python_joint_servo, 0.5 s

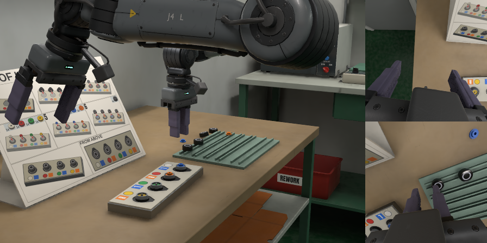R joints -4 15 -8 92 -70 -75 90, 341 -226 72, 1 0 -100, -19 -98 0, 26. L joints -34 13 0 133 0 -74 0, 326 295 228, 42 11 -90, -12 -98 -18, 94. Torso joints 691. Base. Camera -307 916 430, 47 -85 -24, -87 -49 0
right.servo_j([-0.073, 0.266, -0.136, 1.598, -1.230, -1.306, 1.576])
right.gripper.move(0.026)
left.servo_j([-0.600, 0.221, 0.000, 2.330, 0.003, -1.300, 0.005])
left.gripper.move(0.094)
torso.move(0.691)
base.move(0.000, 0.000, 0.000)

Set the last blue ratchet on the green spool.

right.servo_j([0.077, 0.421, -0.068, 1.368, -1.264, -1.124, 1.320])
left.servo_j([-0.600, 0.221, 0.000, 2.330, 0.002, -1.300, 0.004])
